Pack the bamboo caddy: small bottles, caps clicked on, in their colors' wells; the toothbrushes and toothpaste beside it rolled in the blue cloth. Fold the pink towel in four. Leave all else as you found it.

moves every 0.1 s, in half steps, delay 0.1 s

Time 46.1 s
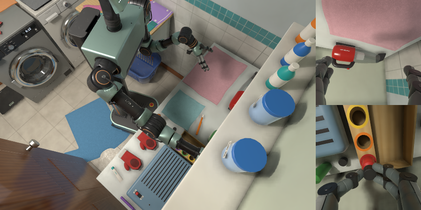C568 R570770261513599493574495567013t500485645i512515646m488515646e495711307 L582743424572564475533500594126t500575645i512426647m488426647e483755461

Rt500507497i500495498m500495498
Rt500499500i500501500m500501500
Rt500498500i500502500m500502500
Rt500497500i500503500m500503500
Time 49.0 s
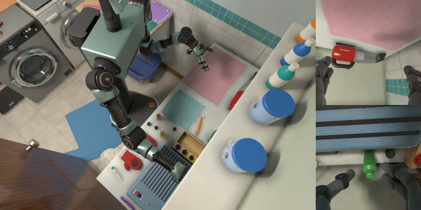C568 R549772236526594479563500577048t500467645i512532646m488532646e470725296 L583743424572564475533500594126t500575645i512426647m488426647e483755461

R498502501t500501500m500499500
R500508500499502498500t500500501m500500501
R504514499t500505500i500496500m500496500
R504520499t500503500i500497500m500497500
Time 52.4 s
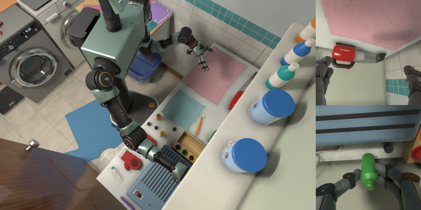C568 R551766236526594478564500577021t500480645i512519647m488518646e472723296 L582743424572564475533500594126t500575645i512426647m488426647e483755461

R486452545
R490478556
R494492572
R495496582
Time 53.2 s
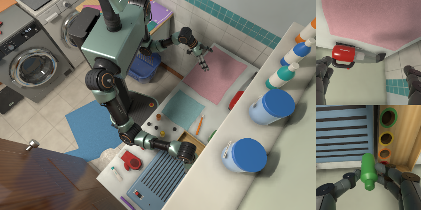C568 R547757264526594478564500577021t500480645i512519647m488518646e465734303 L583743424572564475533500594126t500575645i512426647m488426647e483755461

R473510580
R473516573
R479524554
R487532536
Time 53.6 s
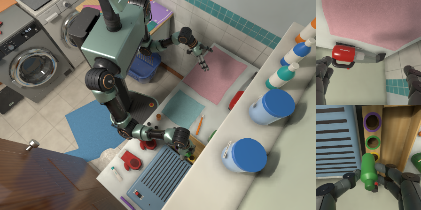C568 R542760281526594478564500577021t500480645i512519647m488518646e460742312 L582743425572564475533500594126t500575645i512426647m488426647e483755461

R495536521
R498532511
R496520506
hold
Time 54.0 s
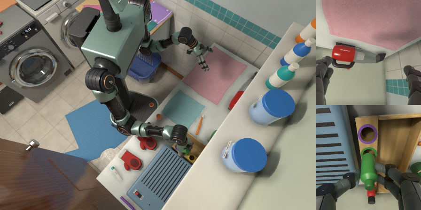C568 R541768284526594478564500577021t500480645i512519647m488518646e457746318 L583743424572564475533500594126t500575645i512426647m488426647e483755461

hold
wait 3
R500498500
hold
hold
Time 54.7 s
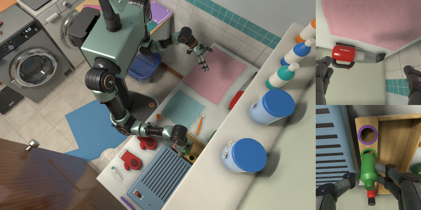C568 R541768284526594478564500577021t500480645i512519647m488518646e457747318 L583743424572564475533500594126t500575645i512426647m488426647e483755461

R500498500499500498500
hold
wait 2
R499500503503500501500
R499504503505500502500
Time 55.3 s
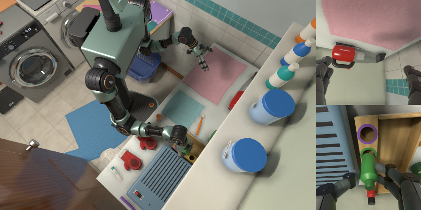C568 R542768284527594478564500577021t500480645i512519647m488518646e457747318 L583743424572564475533500594126t500575645i512426647m488426647e483755461

R499506503505498502500
hold
R498500501502500499500
hold
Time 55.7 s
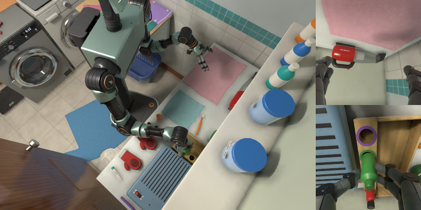C568 R542769285525595481563499577021t500480645i512519647m488518646e457746318 L583743424572564475533500594126t500575645i512426647m488426647e483755461

hold
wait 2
R498500501
R498502501
R497506503
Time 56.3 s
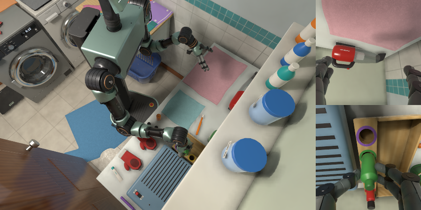C568 R542770285526595481564498577021t500480645i512519647m488518646e457746317 L583743424572564475533500594126t500575645i512426647m488426647e483755461

R497508503
R498508501
R498508501
R498498501
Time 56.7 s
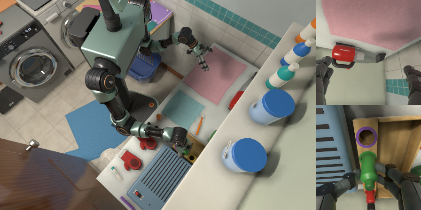C568 R542771285526595481564498577021t500480645i512519647m488518646e456746318 L582743425572564475533500594126t500575645i512426647m488426647e483755461

hold
hold
hold
hold
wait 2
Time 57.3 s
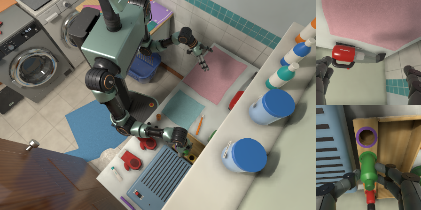C568 R541771285526595481564498577021t500480645i512519647m488518646e456746318 L583743424572564475533500594126t500575645i512426647m488426647e483755461

R499500503
R499504503
R498508501
R498508501
R498508501
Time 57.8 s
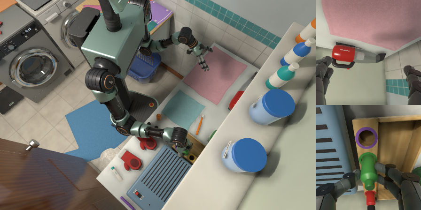C568 R542773285526595482564498577021t500480645i512519647m488518646e456747318 L583743424572564475533500594126t500575645i512426647m488426647e483755461

R499508503
R497508503
R496508501
R498510501
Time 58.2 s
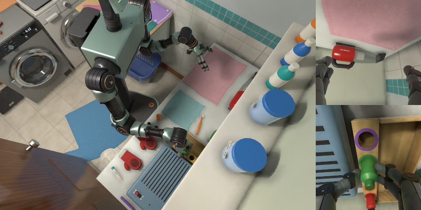C568 R541775285526595481564498577021t500480645i512519647m488518646e455747319 L583743424572564475533500594126t500575645i512426647m488426647e483755461

R498508501
R499508503i500488496m500490497
R499508503
hold
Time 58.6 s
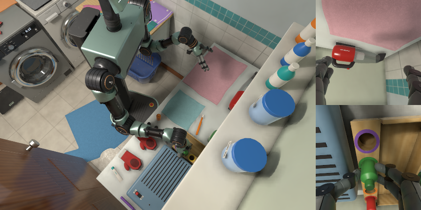C568 R541777285526595481564498577021t500480645i512519647m488518646e455747319 L583743424572564475533500594126t500575645i512426647m488426647e483755461

hold
Rt500511497i500490497m500491498
R498500501t500505499i500496499m500496499
Rt500499500i500501500m500501500
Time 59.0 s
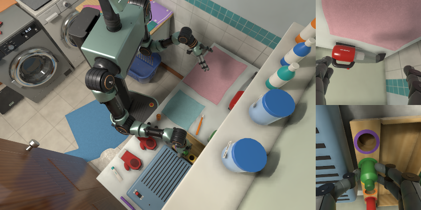C568 R542778285526595481564498577021t500480645i512519647m488518647e455748320 L583743424572564475533500594126t500575645i512426647m488426647e483755461

Rt500498500i500502500m500502500
Rt500497500i500503500m500503500
Rt500496500i500504500m500504500
hold
Rt500496500
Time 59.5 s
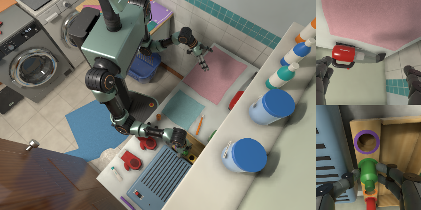C568 R542778285526595482564498577027t500477645i512522647m488521647e455748320 L583743425572564475533500594126t500575645i512426647m488426647e483755461

hold
Rt500496500
Rt500496500
hold
Rt500496501
Rt500495501
hold
R496496499t500494501i500501500m500502500
R492478503t500494501
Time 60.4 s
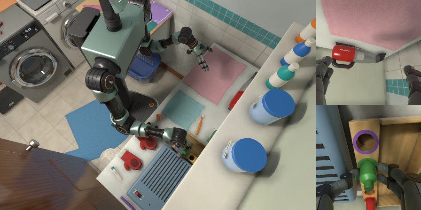C568 R542778285526595481563498577031t500475645i512525647m488523647e455748320 L583743425572564475533500594126t500575645i512426647m488426647e483755461

R489454504498500501500t500492501i500502500m500503500
R487434498496502499500
R485426486492504496500t500499500i500503499m500503499
R475434460491506493500t500502500i500502500m500503500
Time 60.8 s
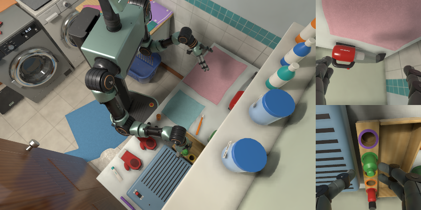C568 R539768285526594479564499577041t500468646i512526647m488526647e455747318 L582743424572564475533500594126t500575645i512426647m488426647e483755461

R465452432490508491500t500502500i500502500m500503500
R459468415491510493500
R462478412493510492500i500502500m500502500
R463484409493510492500
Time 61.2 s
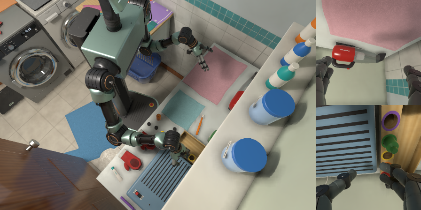C568 R533758269530591471569501572042t500470646i512528647m488529647e447740304 L582743424572564475533500594126t500575645i512426647m488426647e483755461

R465486406494510494500t500499500i500502500
R466488404494510494500m500501500
R465490402493512492500t500498500i500501500m500501500
R464492405493512492500i500501500m500501500
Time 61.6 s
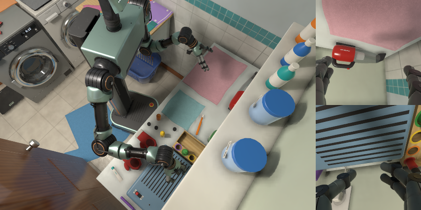C568 R525756248532588464574500567044t500469646i512530647m488530647e434727288 L582743424572564475533500594126t500575645i512426647m488426647e483755461

R462492405494510494500i500501500m500501500
R463492407494510496500i500501500m500501500
R461492408494510496500t500499500i500501500m500501500
R461494408495510498500i500501500m500501500
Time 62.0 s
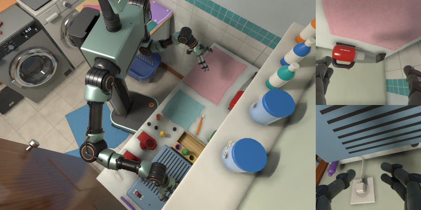C568 R518755227532585458580500560046t500468646i512531647m488531647e426715281 L582743424572564475533500594126t500575645i512426647m488426647e483755461

R461494408496512499500t500499500i500502500m500502500
R462492410497512499500
R460494412497510497500t500499500
R461496420495510498500
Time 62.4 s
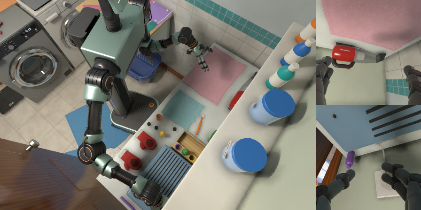C568 R509754206529584454584500554048t500467645i512532647m488532647e426710278 L582743424572564475533500594126t500575645i512426647m488426647e483755461

R466496429496510499500
R473496442497508499500
R479496459497506499500
R486496479
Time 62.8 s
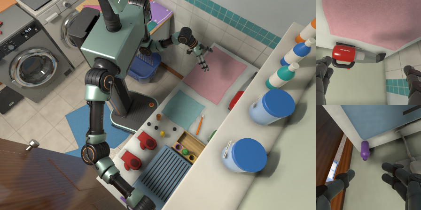C568 R503754192528583451587500548049t500466645i512533647m488533647e430709277 L582743424572564475533500594126t500575645i512426647m488426647e483755461

R494496494
hold
hold
hold
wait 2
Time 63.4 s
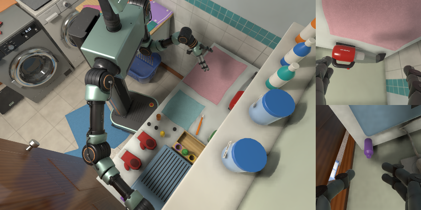C568 R502754189527582450588500548049t500466645i512533647m488533647e431709277 L582743424572564475533500594126t500575645i512426647m488426647e483755461

hold
R498496505
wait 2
R499496503
R499498503 L499502503
R499512503e504516501 L499514503e501514497
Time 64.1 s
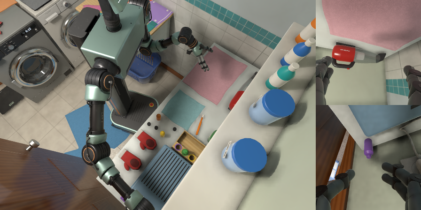C568 R502754190527582450588500548049t500466645i512533647m488533647e431709277 L582743424572564475533500594126t500575645i512426647m488426647e483755461

R499528503e504534501 L499530503e501532497
R499540503e503544501 L499540503e501542497
R499540503e503544501 L499542503e499544498
R499534503e502542499 L499536503e504542499
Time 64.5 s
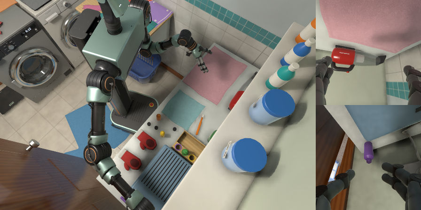C568 R502760190527582450588500548049t500466645i512533647m488533647e431714277 L582749424572564475533500594126t500575645i512426647m488426647e482761461

R499520503e502528499 L499522503e506528498
hold
hold
hold
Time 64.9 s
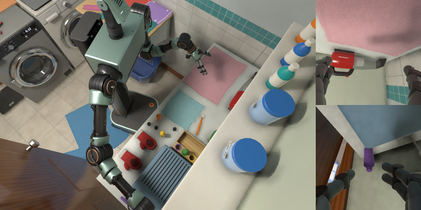C568 R502765189527582450588500548049t500466645i512533647m488533647e431720277 L583754424572564475533500594126t500575645i512426647m488426647e483767461

hold
hold
R499502498500494500500i500499500m500499500
R499510492497488499500
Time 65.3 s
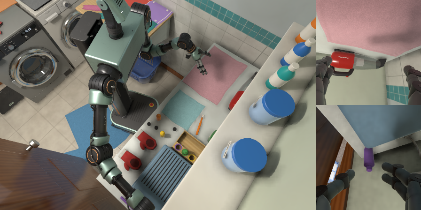C568 R502765189527582450588500548049t500466645i512533647m488533647e431720277 L583754424572564475533500594126t500575645i512426647m488426647e483767461

R503520484497484499500t500504499i500497499m500497499
R507530478497480499500t500503500i500497500m500497500
R514538474499484498500
R516544473497492499500t500506499i500495499m500495499
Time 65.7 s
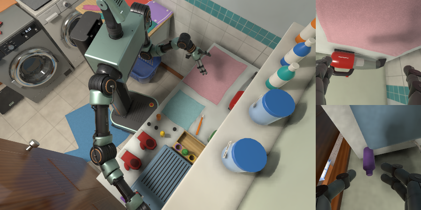C568 R503771185534581453581500559044t500469645i512530646m488530646e435722277 L582754424572564475533500594126t500575645i512426647m488426647e483767461

R516538479498496501500t500501500i500499500m500499500
R511524490t500505499i500496499m500496499
R505510496t500499501i500501501m500501501
Rt500504500i500497500m500497500
